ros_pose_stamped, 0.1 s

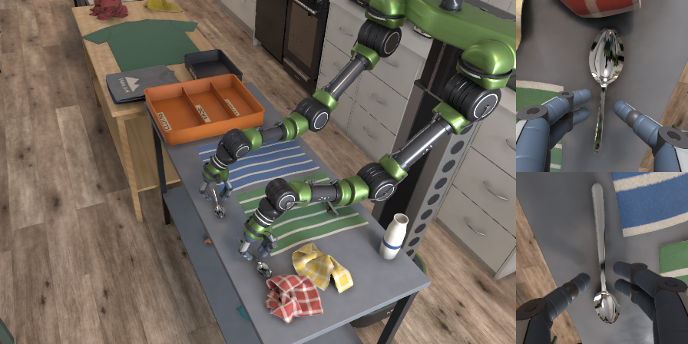R 782 -82 35, 0 0 -100, -99 13 0, 27, tips 0 -22 146, 12 21 147, -12 22 147. L 757 202 35, 0 0 -100, 99 11 0, 26, tips 0 22 145, 12 -21 147, -12 -21 146. Base. Camera 1150 924 1083, -35 -67 -65, -90 42 5
right_pose: {position: {x: 0.7818, y: -0.0820, z: 0.0352}, orientation: {x: -0.659, y: 0.752, z: 0.001, w: 0.001}}
right_gripper: {position: 0.0265}
right_thumb: {thumb_x: 0.0000, thumb_y: -0.0222, thumb_z: 0.1456}
right_index: {index_x: 0.0115, index_y: 0.0212, index_z: 0.1467}
right_middle: {middle_x: -0.0115, middle_y: 0.0217, middle_z: 0.1468}
left_pose: {position: {x: 0.7567, y: 0.2018, z: 0.0348}, orientation: {x: 0.667, y: 0.745, z: 0.001, w: 0.000}}
left_gripper: {position: 0.0265}
left_thumb: {thumb_x: 0.0000, thumb_y: 0.0224, thumb_z: 0.1452}
left_index: {index_x: 0.0115, index_y: -0.0211, index_z: 0.1467}
left_middle: {middle_x: -0.0115, middle_y: -0.0213, middle_z: 0.1462}
base: {forward: 0.0000, left: 0.0000, turn_left: 0.000}

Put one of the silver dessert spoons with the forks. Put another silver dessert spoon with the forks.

right_pose: {position: {x: 0.7822, y: -0.0826, z: 0.0271}, orientation: {x: -0.659, y: 0.752, z: 0.001, w: 0.001}}
right_gripper: {position: 0.0264}
right_thumb: {thumb_x: 0.0000, thumb_y: -0.0219, thumb_z: 0.1458}
right_index: {index_x: 0.0115, index_y: 0.0207, index_z: 0.1468}
right_middle: {middle_x: -0.0115, middle_y: 0.0216, middle_z: 0.1468}
left_pose: {position: {x: 0.7569, y: 0.2010, z: 0.0278}, orientation: {x: 0.668, y: 0.744, z: 0.001, w: 0.000}}
left_gripper: {position: 0.0264}
left_thumb: {thumb_x: 0.0000, thumb_y: 0.0226, thumb_z: 0.1453}
left_index: {index_x: 0.0115, index_y: -0.0206, index_z: 0.1464}
left_middle: {middle_x: -0.0115, middle_y: -0.0214, middle_z: 0.1462}
